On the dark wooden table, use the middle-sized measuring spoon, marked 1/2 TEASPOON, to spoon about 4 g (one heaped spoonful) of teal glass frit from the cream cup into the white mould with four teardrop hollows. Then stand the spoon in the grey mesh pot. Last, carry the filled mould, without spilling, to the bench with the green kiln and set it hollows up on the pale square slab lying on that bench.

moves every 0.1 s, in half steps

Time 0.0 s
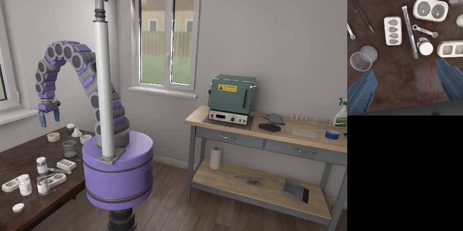C518 R321622568499600501474500404094e358515549

R502498499
B499498502
B498492509
B496483518
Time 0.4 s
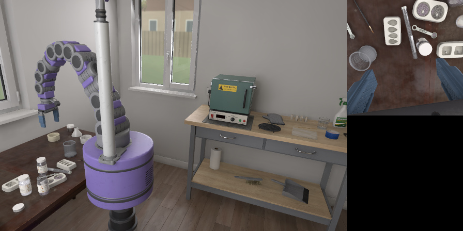C518 R321622567500600501476501403094e358515549

B495474527
B493466535
B492460542
B491454549
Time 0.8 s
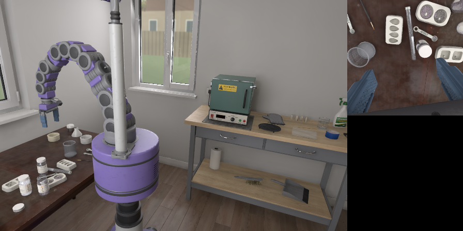C518 R322622568500600500487500401094e360516554

B490448556
B489443562
B488439566
B488435569
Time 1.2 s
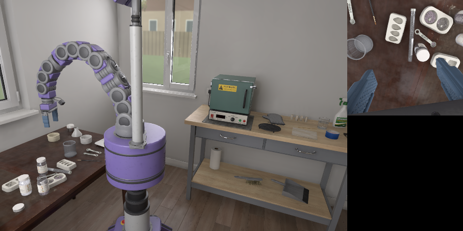C518 R322622568500600500506501400094e363516561

B488433571
B488432573
B488432573
B488433572
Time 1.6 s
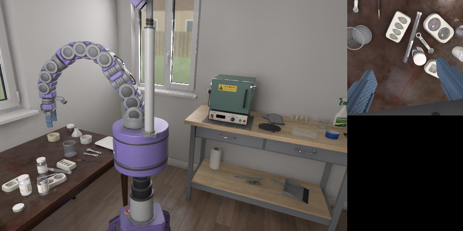C518 R323622569499600500528500404094e364516570

B488435570
B489437567
B489441563
B490446557
